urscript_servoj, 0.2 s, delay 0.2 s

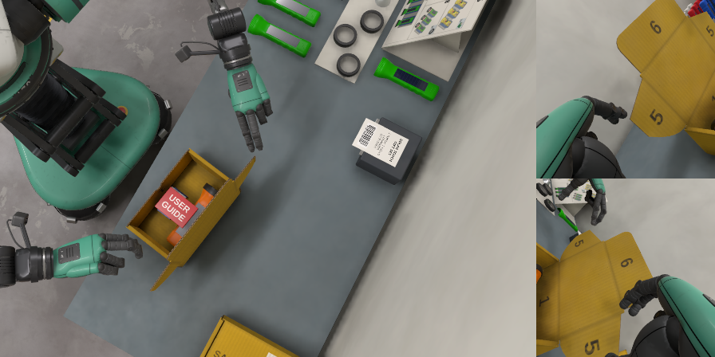R joints 85 63 -49 113 86 -47 -22, 597 -146 244, 58 18 -80, 36 82 44, 55, tips 15 13 124, 23 84 126, 6 82 125, -10 40 65, -21 39 59. L joints 64 63 -28 106 82 -54 -8, 619 233 196, 40 -22 -89, -70 56 -45, 96, tips 15 12 123, 24 -105 125, 7 -106 126, -10 -40 66, -21 -39 60. Torso joints 147. Base. Camera 841 7 1339, -10 14 -99, 79 61 0
servoj([1.4899, 1.0961, -0.8544, 1.9667, 1.5073, -0.8209, -0.3857]) # right
rq_move(108) # right
set_thumb([0.015, 0.013, 0.124]) # right
set_index([0.023, 0.084, 0.126]) # right
set_middle([0.006, 0.082, 0.125]) # right
set_ring([-0.010, 0.040, 0.065]) # right
set_little([-0.021, 0.039, 0.059]) # right
servoj([1.1194, 1.0931, -0.4943, 1.8574, 1.4356, -0.9348, -0.1408]) # left
rq_move(0) # left
set_thumb([0.015, 0.012, 0.123]) # left
set_index([0.024, -0.105, 0.125]) # left
set_middle([0.007, -0.106, 0.126]) # left
set_ring([-0.010, -0.040, 0.066]) # left
set_little([-0.021, -0.039, 0.060]) # left
set_torso([0.147])
set_base([0.000, 0.000, 0.0000])

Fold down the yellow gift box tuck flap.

servoj([1.6394, 0.9138, -0.9064, 1.8536, 1.4097, -0.8325, -0.6075]) # right
rq_move(95) # right
set_thumb([0.015, 0.009, 0.124]) # right
set_index([0.024, 0.085, 0.125]) # right
set_middle([0.006, 0.084, 0.125]) # right
set_ring([-0.010, 0.040, 0.066]) # right
servoj([1.0139, 1.0407, -0.4882, 1.9486, 0.9368, -0.7103, 0.2896]) # left
set_thumb([0.015, 0.012, 0.124]) # left
set_index([0.024, -0.105, 0.124]) # left
set_torso([0.146])
set_base([0.000, 0.000, 0.0001])
